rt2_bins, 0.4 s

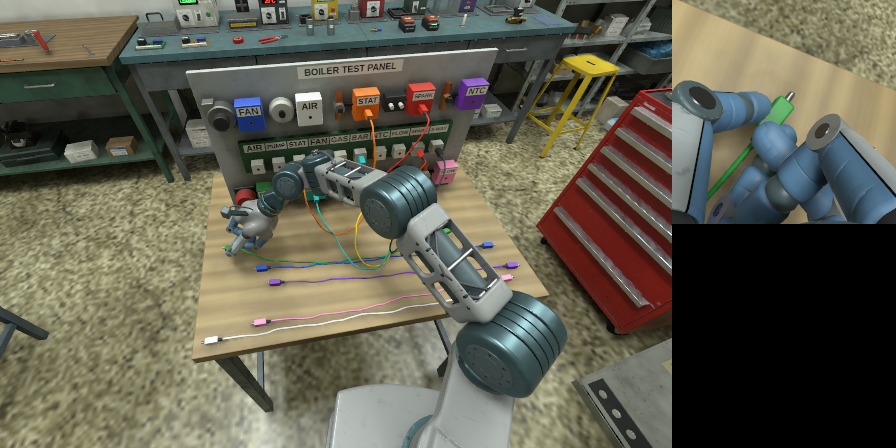R 454 513 46, -21 62 -76, 97 2 -26, 0, tips 0 -26 158, -23 0 98, 0 -14 134, -1 0 150. Base. Head 9 50. Camera 17 175 698, 64 10 -76, 15 -99 0

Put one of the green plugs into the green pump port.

0 146 111 139 127 128 71 255 128 128 128 128 128 128 128 128 128 128 128 128 128 128 128 128 128
